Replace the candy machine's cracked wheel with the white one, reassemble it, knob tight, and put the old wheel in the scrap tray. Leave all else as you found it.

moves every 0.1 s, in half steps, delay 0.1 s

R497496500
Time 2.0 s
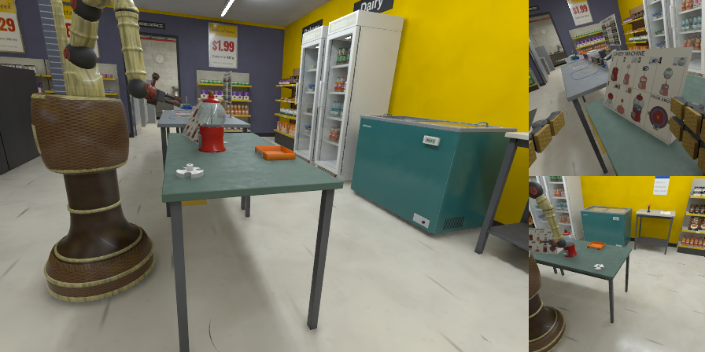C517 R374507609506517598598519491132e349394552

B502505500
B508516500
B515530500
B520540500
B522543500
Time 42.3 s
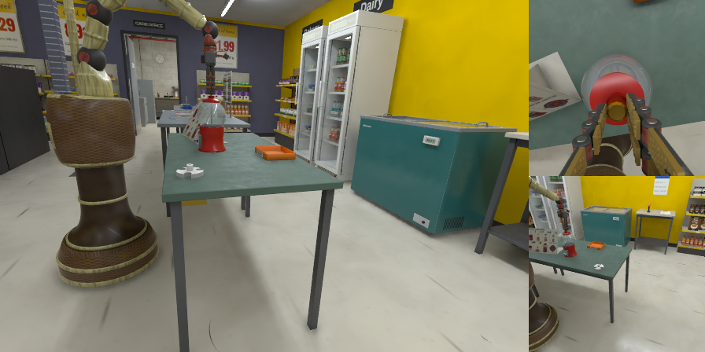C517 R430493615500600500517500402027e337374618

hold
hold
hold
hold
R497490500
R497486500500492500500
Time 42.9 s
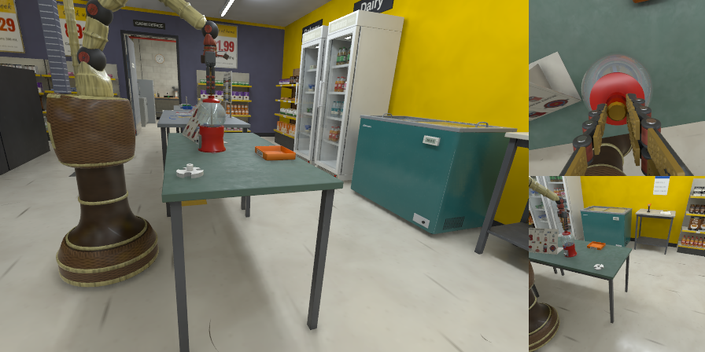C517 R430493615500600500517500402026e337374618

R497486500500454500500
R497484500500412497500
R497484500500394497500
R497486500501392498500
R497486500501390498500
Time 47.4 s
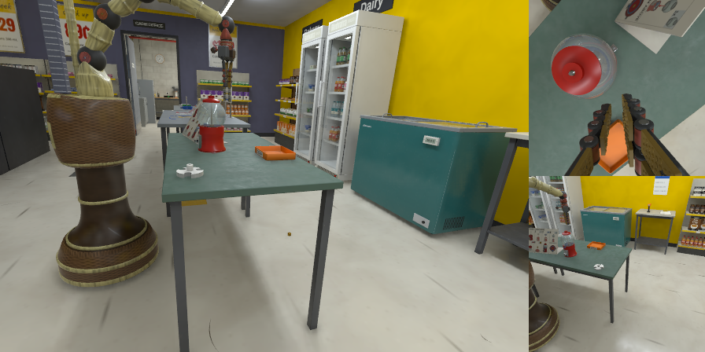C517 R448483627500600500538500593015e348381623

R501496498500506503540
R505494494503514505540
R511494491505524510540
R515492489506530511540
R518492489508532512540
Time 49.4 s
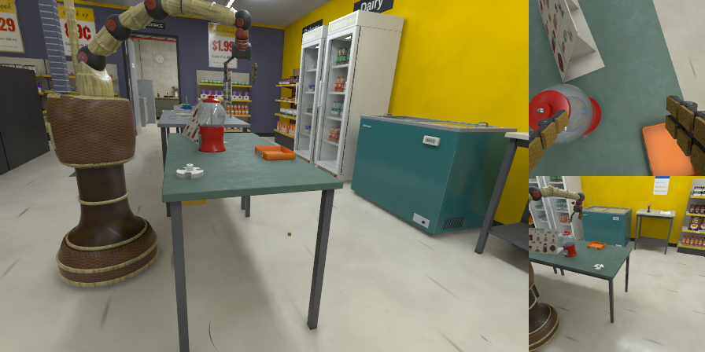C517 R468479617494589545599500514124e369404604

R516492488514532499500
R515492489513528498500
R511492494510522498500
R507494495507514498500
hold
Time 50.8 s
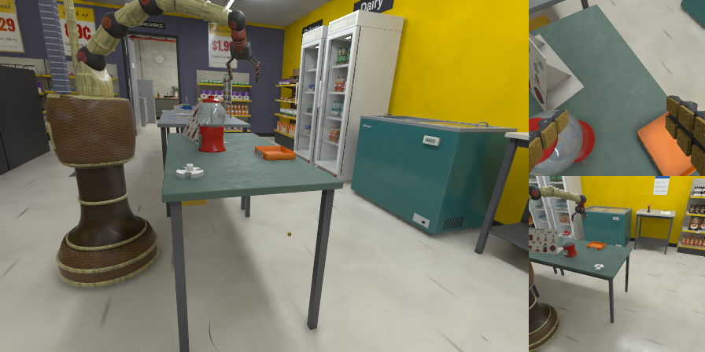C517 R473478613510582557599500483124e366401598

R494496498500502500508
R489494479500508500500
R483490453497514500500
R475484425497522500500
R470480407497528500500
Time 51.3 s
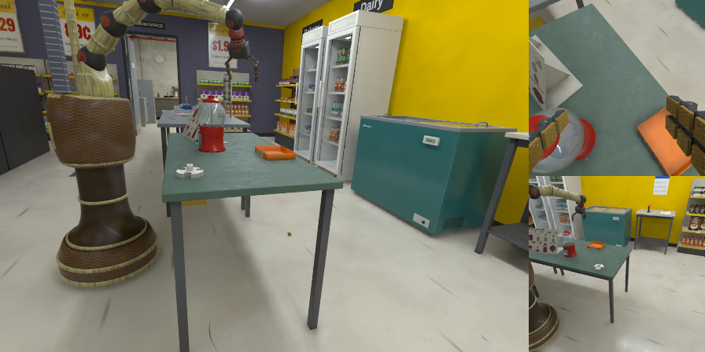C517 R472477609513582555598500478125e363399597

R465480400497530500500
R462482400496530502500
R462482400496532502500
R461482402496532502500
R457482404497530503500
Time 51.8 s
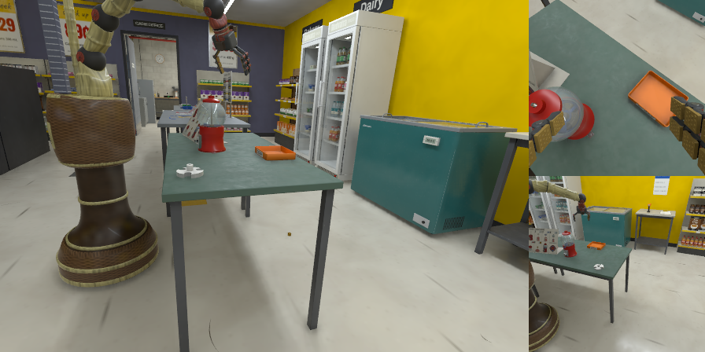C517 R463473582527583548587500451132e351388588

R454480404496530505500
R451480404495532503500
R447482406496532502500
R444482406497532503500
R443482407496532505500
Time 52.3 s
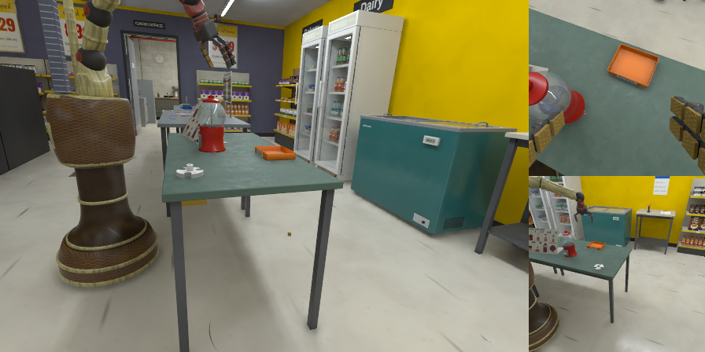C517 R451469555538585536568500427132e338380582

R442482409496534505500
R438482413497534503500
R436482415497532503500
R434482415496532505500
R429484417496534505500
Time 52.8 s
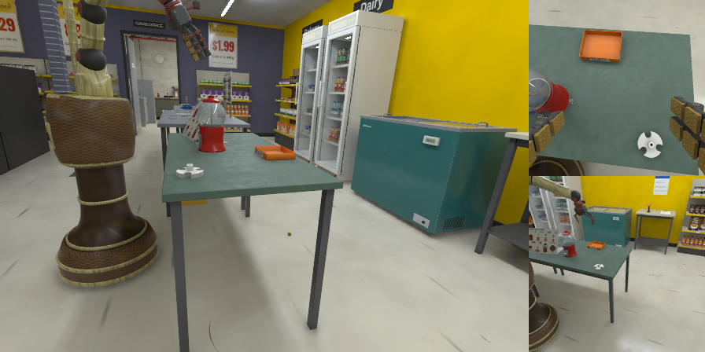C517 R435465530545587521542501409132e326374578

R427484420499534504500
R426482421499532504500
R424482423498534506500
R422484426498534506500
R419484429499534504500
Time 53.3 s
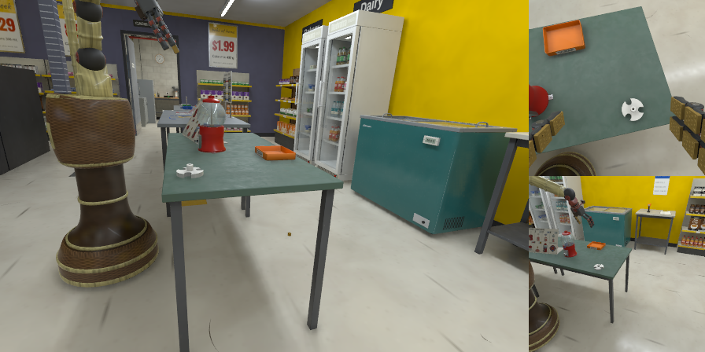C517 R416461507546588506511501401132e315370577

R416484429499534504500
R415484430499532507500
R414484435500532506500
R412484436499534504500
R410484439500534506500
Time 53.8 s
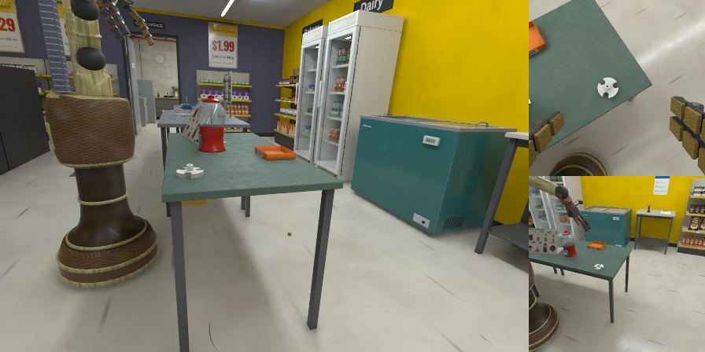C517 R393458488542590492479501402132e306366576

R407486442500534506500
R406486444500534506500
R406486446500534506500
R408486451500532506500
R414488456502530504500
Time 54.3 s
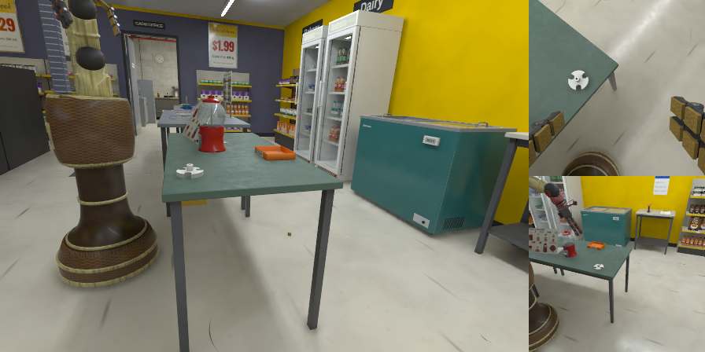C517 R368455472535592480449501414132e298364576

R433490467502524504500
R456494477500516503500
R480496490
hold
hold
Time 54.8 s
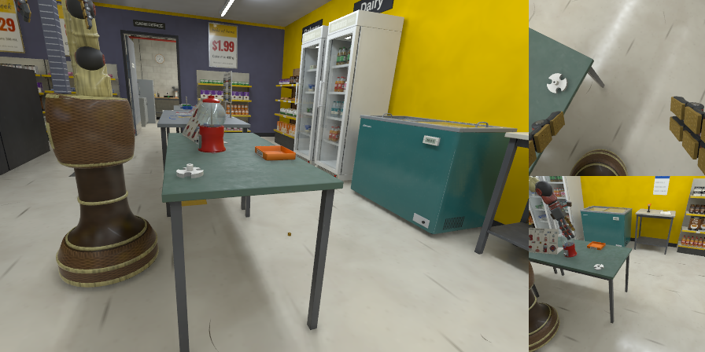C517 R352453463529593475433501426132e294364574

hold
hold
hold
R502498504
R505498504
hold
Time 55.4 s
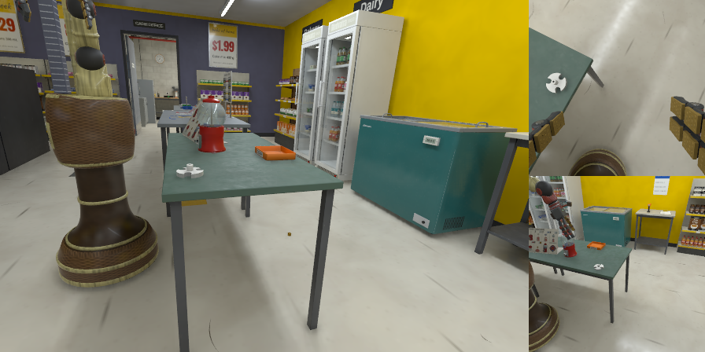C517 R353453463528593475433500425132e294364574

hold
hold
R496516507497494497500
R495538512495488496500
R493564517494480492500
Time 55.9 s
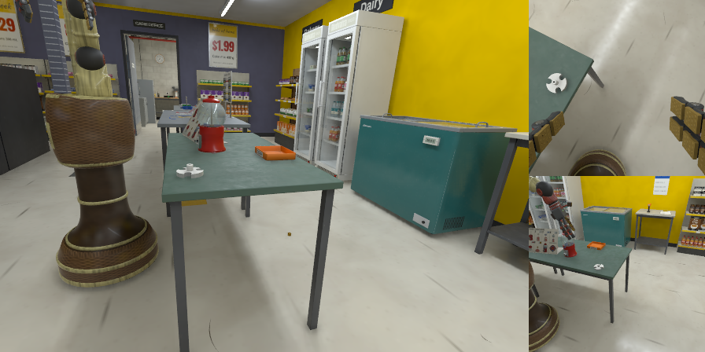C517 R353455464530592475435500424132e294364575

R493582520491472486500
R489594522490470484500
R489596522490470484500
R490596523492470485500
R492596525493470483500
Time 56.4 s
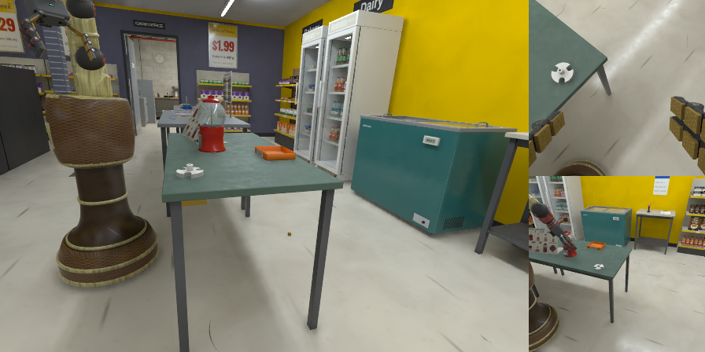C517 R352478469546586478456500410132e292368571

R492596525495470482500
R490596523495470482500
R492596525496468480500
R490596526497468482500
R492598525497470482500
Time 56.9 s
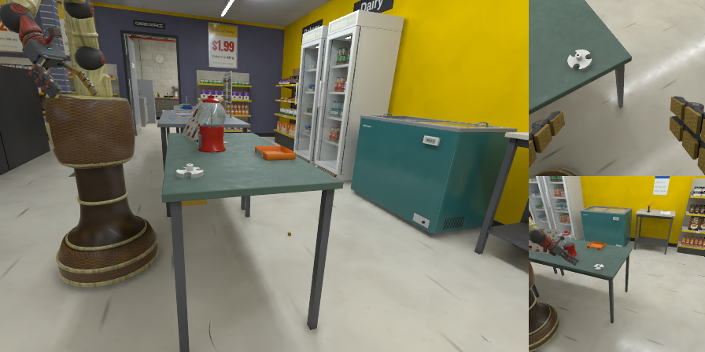C517 R350505474564577490485500401132e289382557

R493596526499470480500
R493596526500470482500
R493596526502470483500
R492596527503470481500
R492594527503470481500
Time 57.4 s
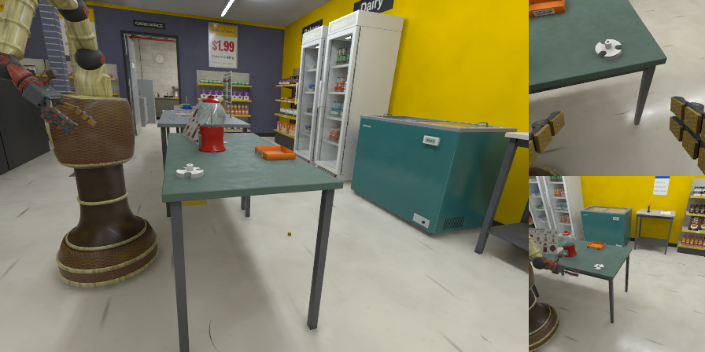C517 R348532480575565512515500401132e287405537

R492594525505470483500
R492594525506470484500
R492596527506470484500
R493594526506472484500
R493590526508472485500
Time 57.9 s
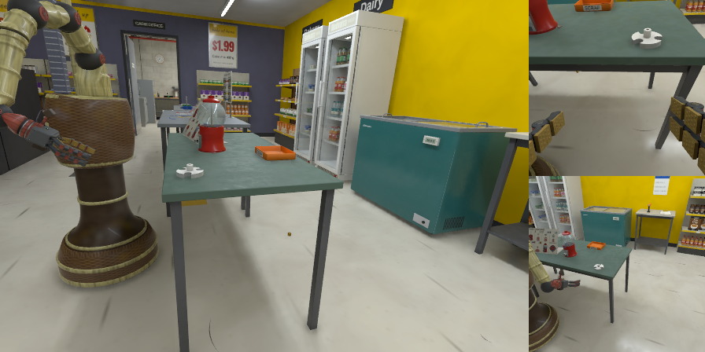C517 R345559487577551538544500410132e286439521

R492586525508472488500
R493582523508474488500
R494578522508478488500
R494562519507482492500
R495540514504488495500
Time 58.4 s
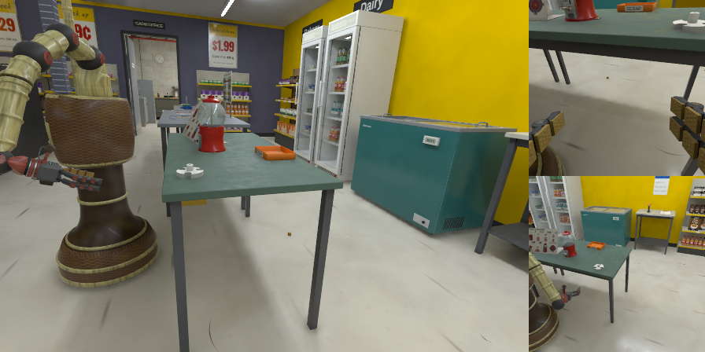C517 R343583492569537562566500425132e288476515

R499520507501494496500
hold
hold
hold
hold
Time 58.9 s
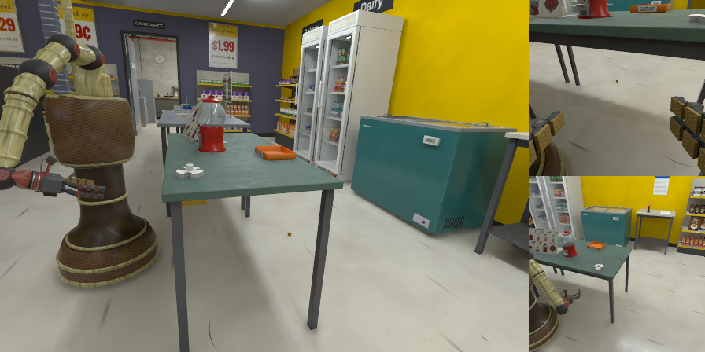C517 R342589494566534567571500430132e288487516

R508472507497502503460
R516446512496504505460
R525418517495504506460
R530404524495506506500
R534394525493506508500
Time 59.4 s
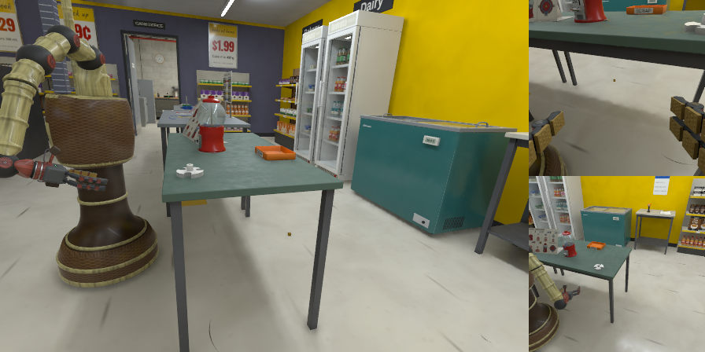C517 R345580496567537564569500427132e290472516

R534394528493504508460
R535396530495504506460
R536398535495504506460
R535400542495504509460
R536402547495504509463
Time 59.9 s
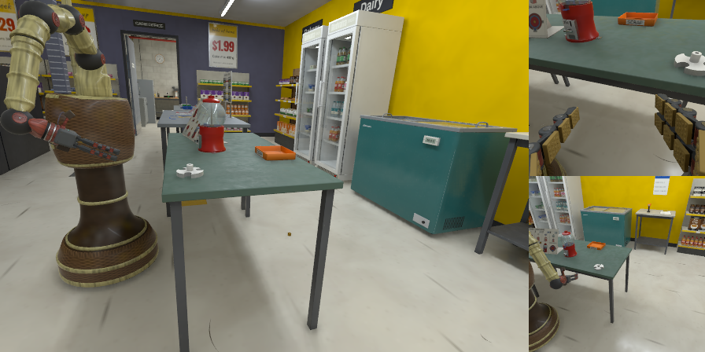C517 R355553504569545557564499423097e295435523

R536406553495504506500
R536408556495502506500
R537412561495502509500
R535416566495502509500
R534422573496502507500
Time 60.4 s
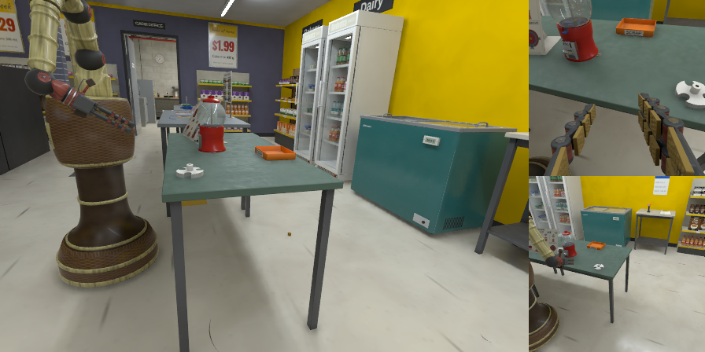C517 R365528518567554550560500420060e300405541

R535428579496502507500
R534432583495502506500
R532436584496500505500
R531442589498498506500
R531446592498498506500
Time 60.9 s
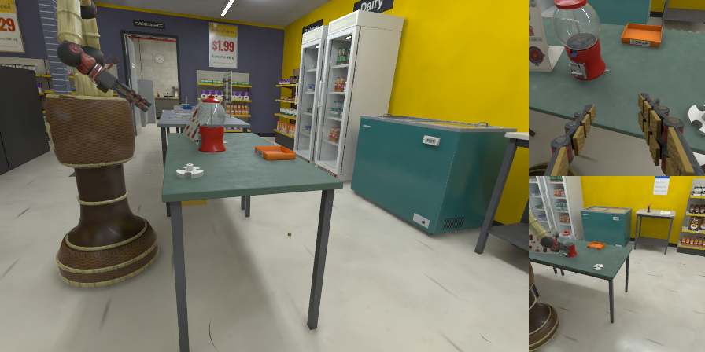C517 R374510540565561546558499419060e302384564

R529452595498496506500
R527456596498496506500
R526460598495494506500
R525464602496492505500
R525468602496492505500
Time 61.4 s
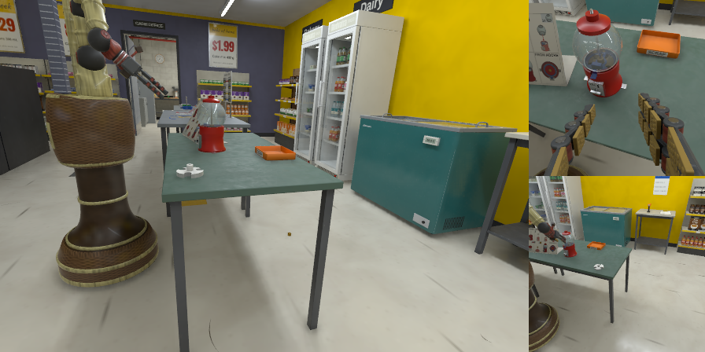C517 R383498566559567544560500420060e301371587

R523468601496492505500
R523468601498492506500
R523468601498490506500
R525468602496490505500
R525468602497492503500
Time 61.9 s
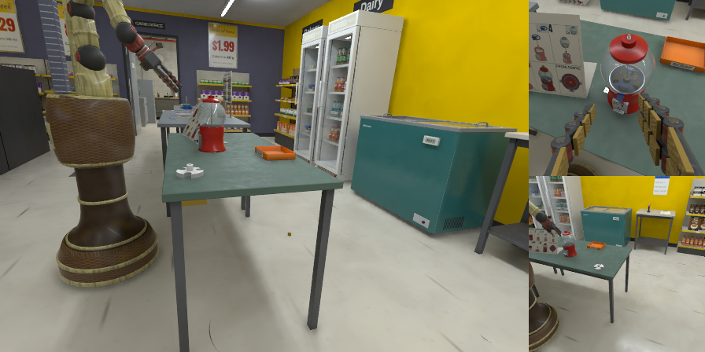C517 R390490594552573545566500425060e297364604

R523468598497492503500
R521472591497492503500
R517478568497494503500
R510484543
R504488520
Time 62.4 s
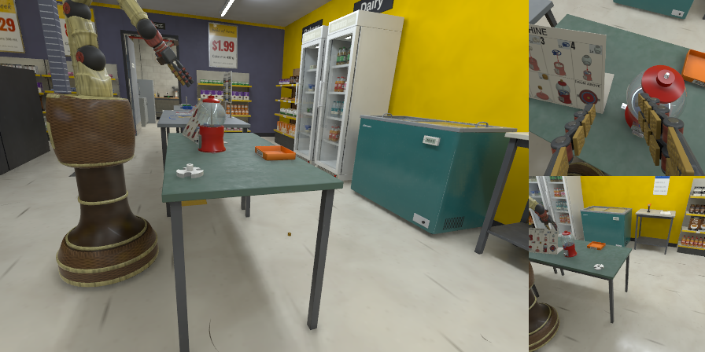C517 R396484619546577545571500429060e293360613

hold
hold
hold
hold
hold
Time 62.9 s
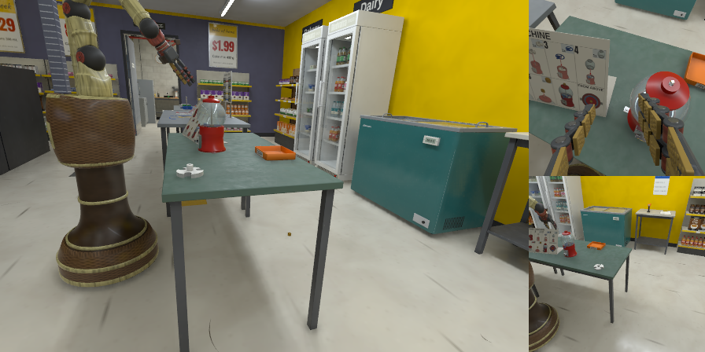C517 R397483621546576546571500429060e292360614

hold
R496498499
hold
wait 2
R497496500
B499498501
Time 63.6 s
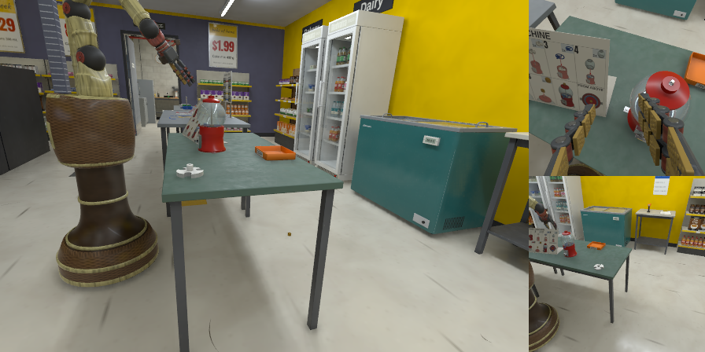C517 R397483621546576546571500429060e293360614

B497495501
B496493501
B495491502
B494488503
B493486504
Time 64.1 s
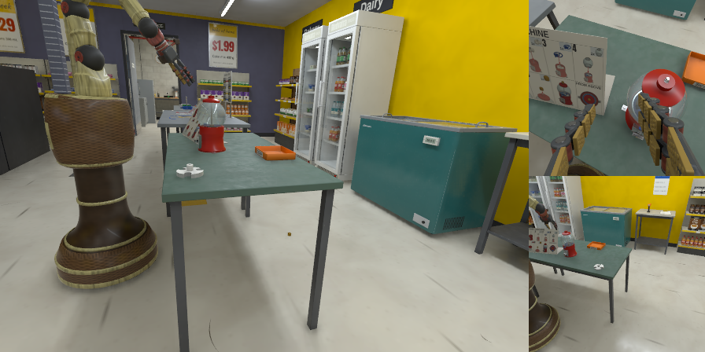C517 R397483618545576546571500430060e293360611

B492484504
B490482504
B489480505
B488477506
B487475506
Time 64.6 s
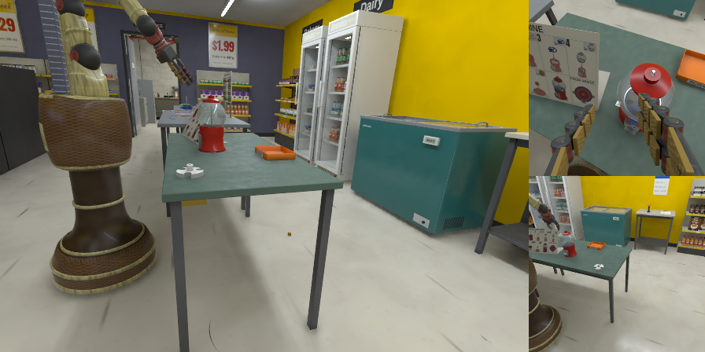C517 R399483609545576547572500431060e294360601

B485473506
B484471507
B484469508
B483467508
B482465508
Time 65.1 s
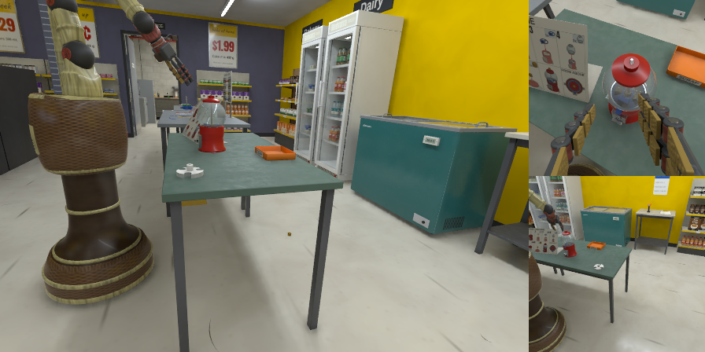C517 R401483595543576548574500433060e297360584

B481464508
B480462509
B479460510
B478459510
B478458510
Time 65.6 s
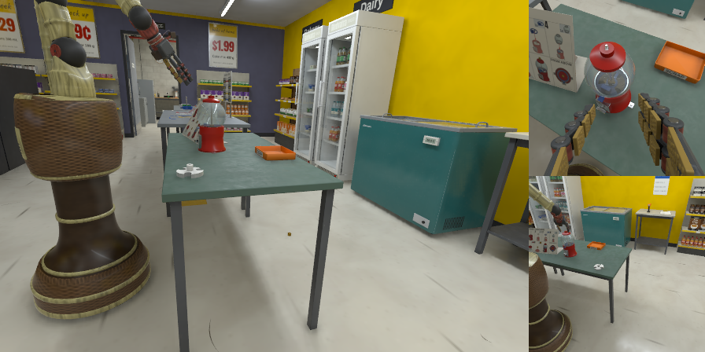C517 R405483576542576549577500436060e301360563

B477456511
B476455511
B476454511
B475453511
B475452511
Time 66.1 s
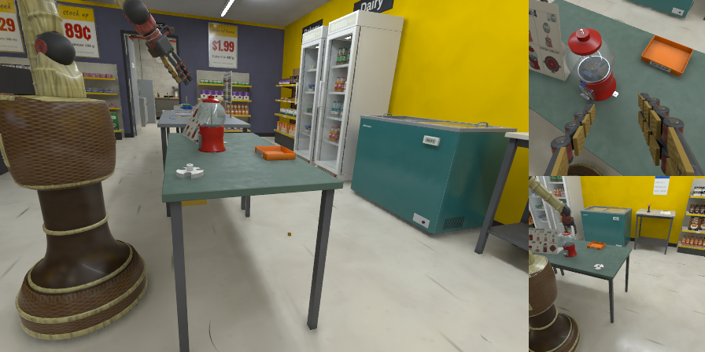C517 R411483554540576551579500439060e307360537

B475451512
B474450512
B473449512
B473449512
B473449512
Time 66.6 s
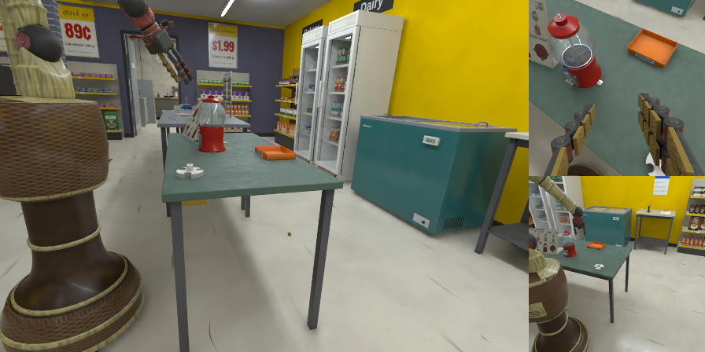C517 R418483530537576553582500443060e315360508

B473449513
B473448513
B473448512
B473448512
B474449513
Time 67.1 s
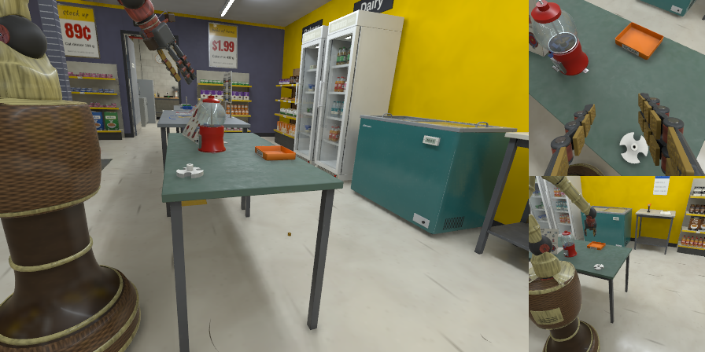C517 R426483506535576555584500446060e325360479

B474449513
B473449512
B473449512
R497496497 B474450512
B475451512
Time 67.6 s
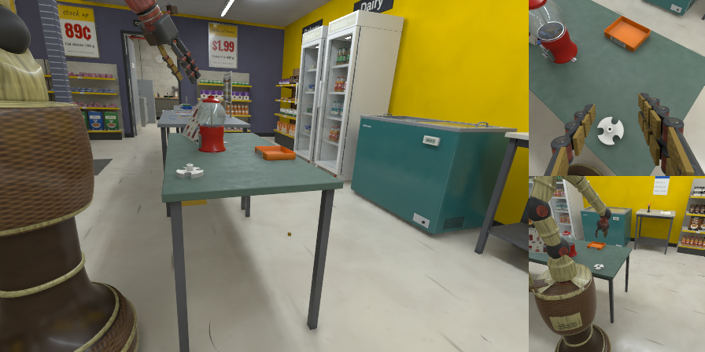C517 R436483482532576556587500451060e336360451

B475452511
B475453511
B475454511
B476454511
B477456511
